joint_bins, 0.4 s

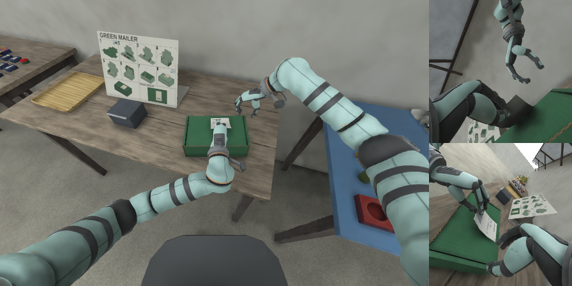R joints 64 43 -40 81 105 -83 -2, 584 -120 926, 0 0 -100, 41 91 0, 36, tips 13 15 105, 18 64 105, 4 64 105. L joints 38 11 -58 100 -32 -87 105, 528 -24 908, 82 -1 -57, -57 -5 -82, 0, tips 13 -33 104, 17 -42 105, 4 -43 105. Torso joints 228. Base. Head 0 46. Camera 147 -1 1342, 58 0 -81, 0 -100 0

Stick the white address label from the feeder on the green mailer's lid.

132 118 124 122 120 132 131 115 128 128 128 128 128 128 128 128 128 119 127 124 126 124 128 132 0 128 128 128 128 128 128 128 128 128 128 128 128 128 128 128
